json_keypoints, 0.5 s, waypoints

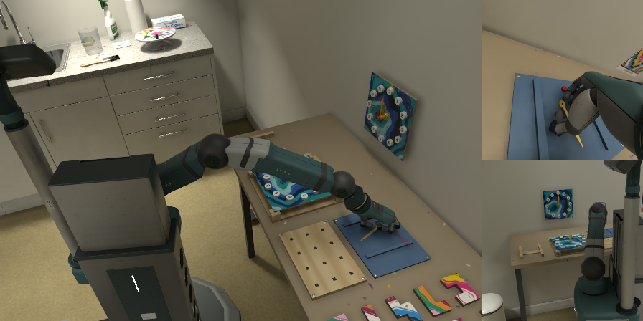R -57 -756 -9, 13 -10 -99, -41 -91 4, 17, tips 17 23 106, 17 67 107, 6 43 74. Base. Camera -786 -367 872, 79 1 -61, -6 -99 -9
{"arm": {"points": [-73.2, -743.8, 109.0, -49.6, -738.8, -10.0, -65.0, -772.7, -8.6], "thumb": [16.6, 22.9, 106.2], "index": [17.3, 66.9, 107.3], "middle": [6.3, 43.5, 73.6]}, "base": [0.0, 0.0, 0.000]}

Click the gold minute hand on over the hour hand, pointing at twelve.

{"arm": {"points": [-73.4, -743.9, 108.2, -51.6, -742.7, -10.6, -63.4, -768.8, -9.6], "thumb": [16.8, 28.6, 106.0], "index": [17.9, 60.7, 106.7], "middle": [6.4, 43.4, 67.9]}}
